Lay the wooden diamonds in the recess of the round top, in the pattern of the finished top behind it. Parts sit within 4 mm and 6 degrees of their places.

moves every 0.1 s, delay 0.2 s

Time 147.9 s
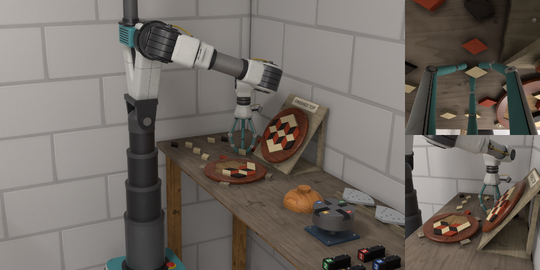C518 R541693814500600500491500400035t500477700i521512700m479512699e553596729

R499481500
R498473498t500499500m503500500
R495473487
R490478471i498500500
R485486455m503500499
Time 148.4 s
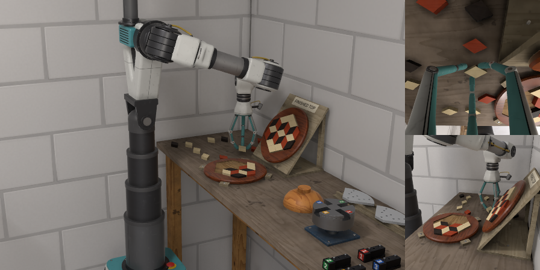C518 R541688814500600500491500400033t500478699i521511699m479511700e554594728

R482491446i497500500
R480495441m503500499
R479497440
R479498439i496500499m503500499
R479497439e499492447
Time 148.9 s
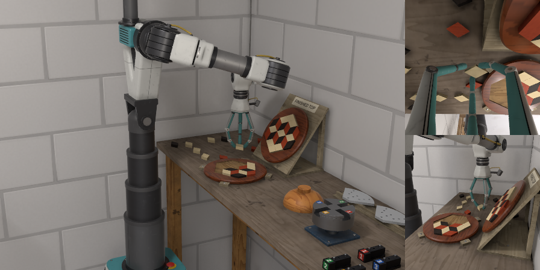C518 R537682797500600501491501400034t500477699i521512700m480511700e557590713

R479497440499499500500m504500499
R480497442i496499499
R481499448
R484500456
R487503468
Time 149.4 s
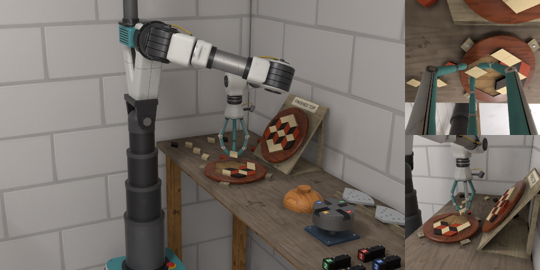C518 R529682773501600501491501400034t500477699i520512700m480512699e557587691

R492505481i495499499
R496506491
R498505497m505499500
hold
Rm505499499
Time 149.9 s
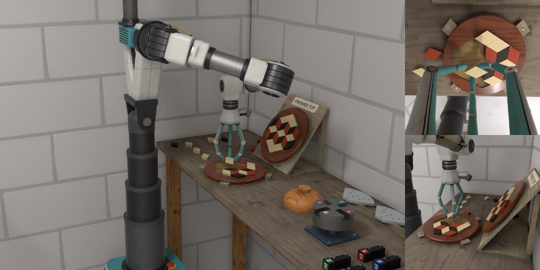C518 R525683760500600500492500400034t500477699i520512700m480512699e555587680

hold
Ri495499498
hold
hold
Ri494499499m506499499
